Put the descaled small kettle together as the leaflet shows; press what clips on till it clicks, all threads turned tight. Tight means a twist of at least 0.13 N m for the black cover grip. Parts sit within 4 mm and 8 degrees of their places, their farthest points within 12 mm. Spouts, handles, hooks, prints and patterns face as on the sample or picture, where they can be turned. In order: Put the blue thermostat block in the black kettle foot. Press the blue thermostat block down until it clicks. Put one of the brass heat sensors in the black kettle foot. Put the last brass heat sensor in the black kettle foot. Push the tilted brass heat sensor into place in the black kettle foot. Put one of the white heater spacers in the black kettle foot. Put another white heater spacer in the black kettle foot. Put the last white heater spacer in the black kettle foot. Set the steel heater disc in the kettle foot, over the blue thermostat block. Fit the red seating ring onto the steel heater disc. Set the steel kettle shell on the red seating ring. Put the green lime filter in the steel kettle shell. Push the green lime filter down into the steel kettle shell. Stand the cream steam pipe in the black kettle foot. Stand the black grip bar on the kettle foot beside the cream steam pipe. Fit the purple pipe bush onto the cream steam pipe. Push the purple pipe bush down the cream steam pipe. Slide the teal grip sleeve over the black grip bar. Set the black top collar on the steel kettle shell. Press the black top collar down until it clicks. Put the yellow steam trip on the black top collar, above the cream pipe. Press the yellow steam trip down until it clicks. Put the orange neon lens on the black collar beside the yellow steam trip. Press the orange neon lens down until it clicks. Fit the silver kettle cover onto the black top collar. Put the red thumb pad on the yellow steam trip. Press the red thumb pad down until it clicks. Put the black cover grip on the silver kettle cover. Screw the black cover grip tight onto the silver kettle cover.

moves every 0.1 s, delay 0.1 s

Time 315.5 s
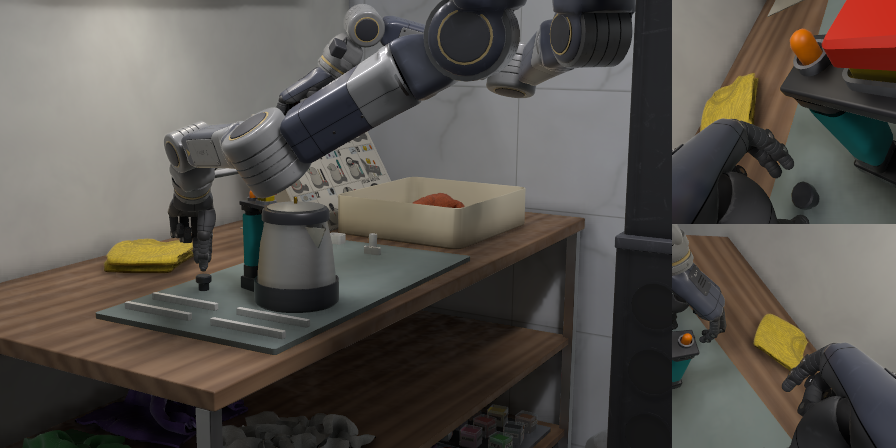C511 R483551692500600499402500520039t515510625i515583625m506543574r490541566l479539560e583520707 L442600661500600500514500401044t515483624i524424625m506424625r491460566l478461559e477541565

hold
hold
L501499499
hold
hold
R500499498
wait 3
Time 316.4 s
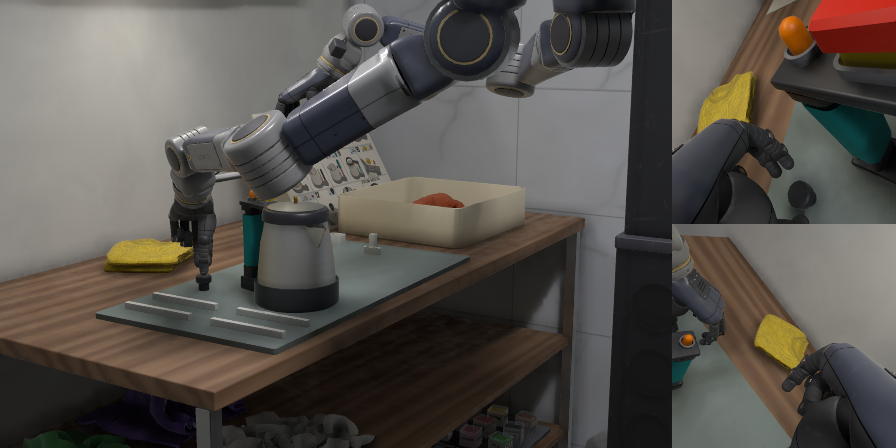C511 R483551692500600499402500520039t515510625i515583625m506543574r490541566l479539560e583520707 L442600661499600500515500401044t515483624i524424625m506424625r491460566l478461559e477541565

L501504499t500498500
L501509499t501493499i500503499m500503499r500500499
L501511499t500497500i500503500m500503500
L501510499t500496500m500502500
L501506499t500490498i500505499m500505499r499500498l501500498
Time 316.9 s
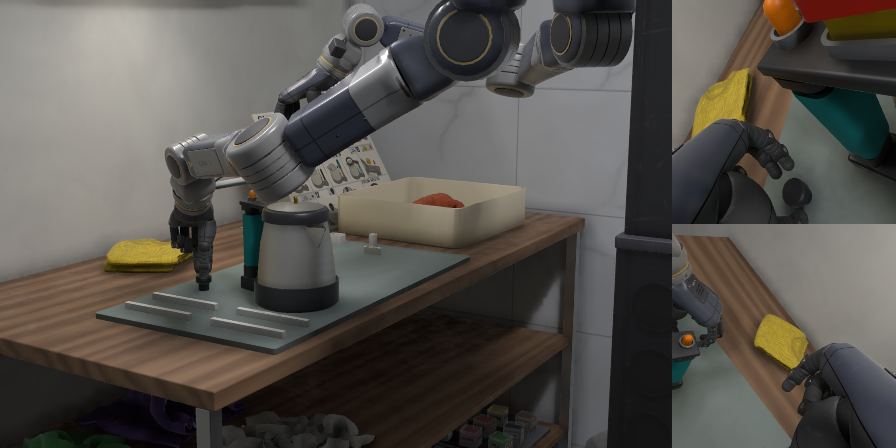C511 R483551692500600499402500520039t515510625i515583625m506543574r490541566l479539560e583520707 L442604661500600500515500401037t515478624i524426625m506427625r491460566l478461559e478543566

Lt500499500i500501500m500501500r499500500l501500500
Lt500493499i500504500m500504500r500500499l500500499
Lt500505501i500499501m500499501r500500501l500500501
Lt500500501i500502501m500503501
Lt500499501i500504500m500504500
Li500506500m500505500
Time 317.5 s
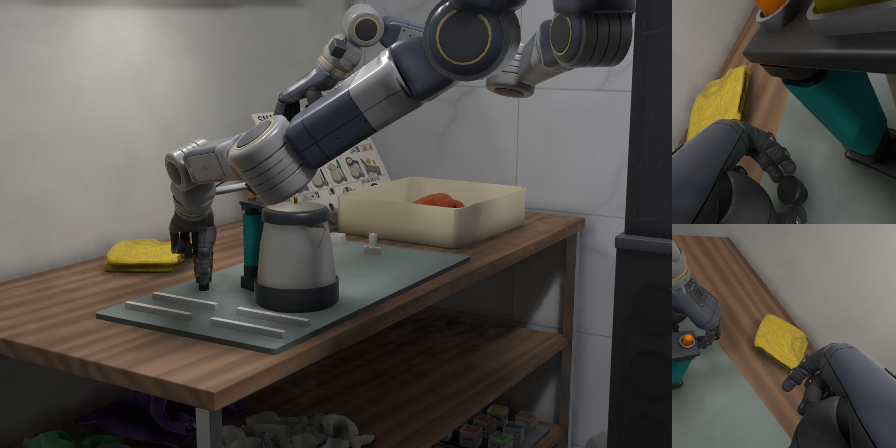C511 R483551692500600499402500520039t515510625i515583625m506543574r490541566l479539560e583520707 L442605661500600500515500401027t515474624i524431626m506432625r490460566l479461559e479543566

Lt500495500i500506500m500505500
Lt499500500i500505500m500505500
Lt500496499i500502499m500501499
Lt501488497i499505498m500504498r500499498l500500499
Lt502479494i499507498m500506497r500500497l501500497
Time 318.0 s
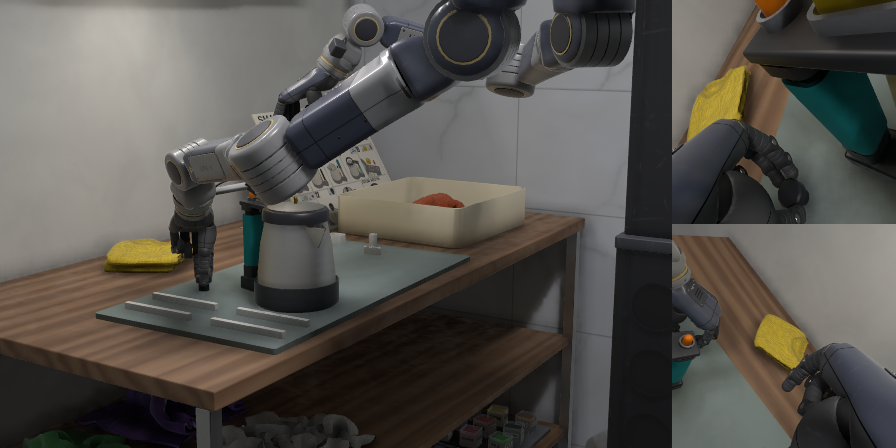C511 R483551692500600499402500520039t515510625i515583625m506543574r490541566l479539560e583520707 L442605661499600500515500401022t515472624i524435625m506435625r490460565l479461559e479543566

Lt502479493i499509497m500508496r500500497
Li498511497m500510497r500500497l501499497
Lt502481494m499510496r500500497
Lr500500497l500500498
Lr500500497l500500498
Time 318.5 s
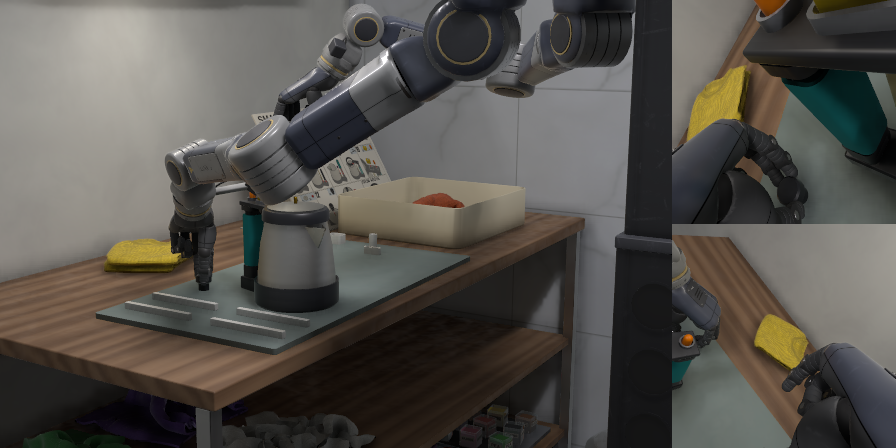C511 R483551692500600499402500520039t515510625i515583625m506543574r490541566l479539560e583520707 L442605661500600500515500401020t515470624i524435626m506435625r490460560l479460555e479543566

L501498499
R500500498 L501492499r500499498l500499498
R500500498500499500500 L501483499
R500501497500498500500 L501468499
R499500497500498500500 L501456499r500499499l500499498e489482495
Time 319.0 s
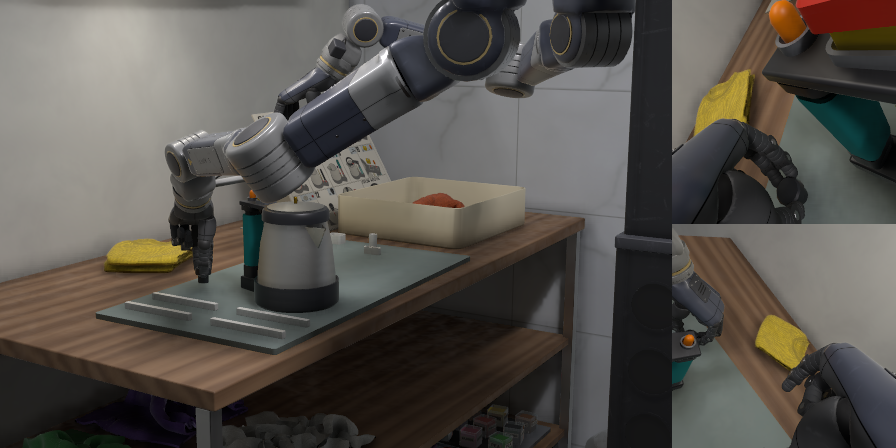C511 R483552692500600499402500518039t515510625i515583625m506543574r490541566l479539560e583520707 L442598661499600500515500401020t515470624i523435626m506435625r490459558l478459552e477541565

R499500497500498500500 L501450499e487478496
R499501496500497500500 L502448498e488478498
R495503491500492500500 L505448497m500509497r499499499e490479497
R490506484500486500500 L509450495e491480495
R487508480500483501500 L519456490500499500500
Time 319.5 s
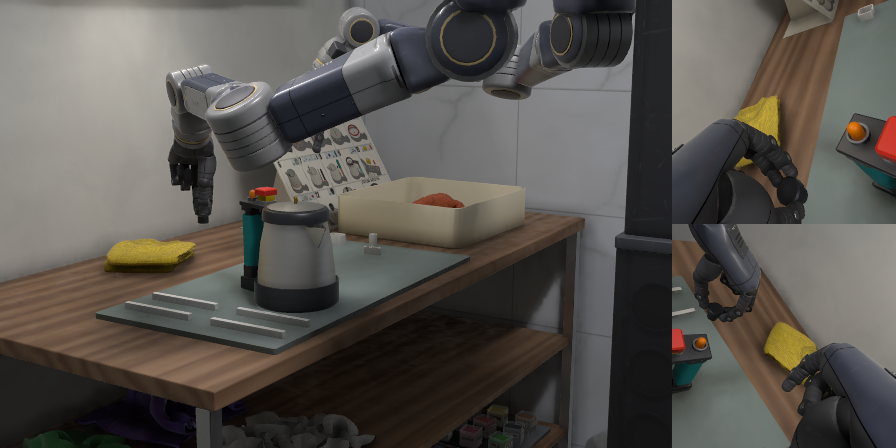C511 R480554688500600499400500505039t515510625i515583625m506543574r490541566l479539560e580521706 L444570660499600500515500401020t515470624i523435626m506435625r490458556l478458551e471529561

R486508480500482501500 L530463485
R487508480501482500500e483501494 L538474480500498499500
R487508480501482500500 L543484478500498499500
R487508480500483500500 L546491477499498500500e501504479
R486508480500483500500 L547493477499498500500e501503482
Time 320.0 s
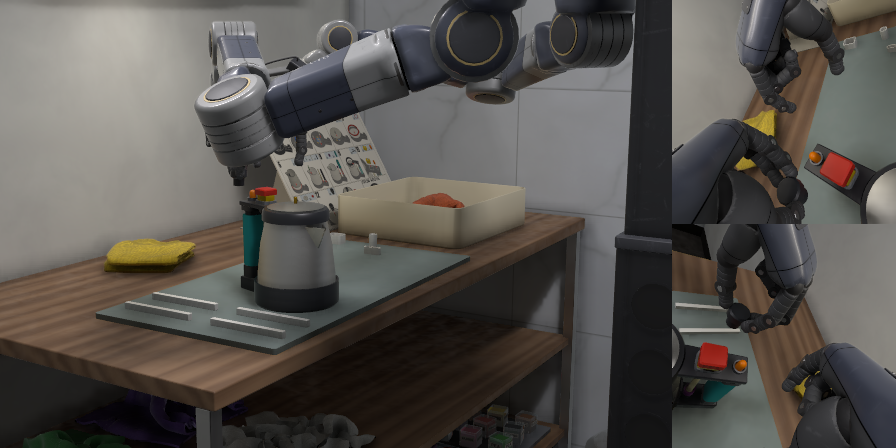C511 R472559677500600500404500471039t515510625i515583625m506543574r490541566l479539560e571523703 L464557650499600500518500402020t515470624i523435626m506435625r490458556l478458550e469529549

R486508480500482501500 L546494478500498499500e502504485
R487508480500482501500 L542495479500498499500e502504489
R488508481500483500500 L530499485e502503494
R489508482500484500500 L517504492
R491506487500488500500 L508504497
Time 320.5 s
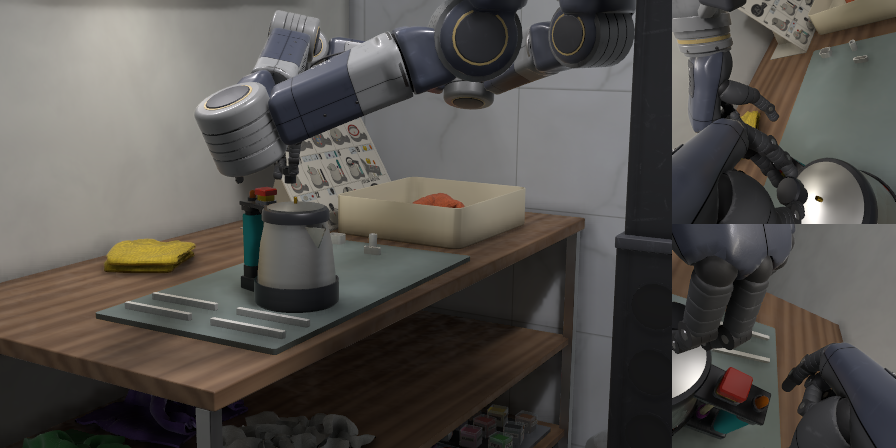C511 R464563667500600500419500442039t515510625i515583625m506543574r490541566l479539560e559524696 L482556641499600500521500402020t515470624i523435626m506435625r490458556l478458550e471531543

R495503492501492500500
R499500496
hold
hold
hold
